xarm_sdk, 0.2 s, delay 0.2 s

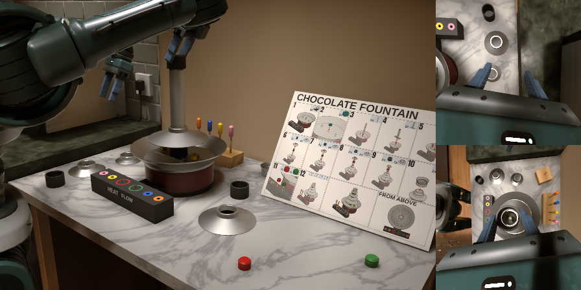R 482 63 361, -22 44 -87, 90 43 -1, 49. L 400 362 212, -43 -1 -90, -1 100 0, 70. Base. Camera -63 -882 487, 55 77 -32, 81 -58 1
right.set_servo_cartesian([482.5, 62.6, 361.4, -179.5, -29.7, 115.3])
right.set_gripper_position(377)
left.set_servo_cartesian([400.1, 362.4, 212.2, -179.9, -25.3, -179.6])
left.set_gripper_position(538)
base.move(0.0, 0.0, 0.0)

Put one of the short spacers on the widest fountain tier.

right.set_servo_cartesian([482.7, 62.3, 322.2, -179.7, -32.0, 115.4])
right.set_gripper_position(358)
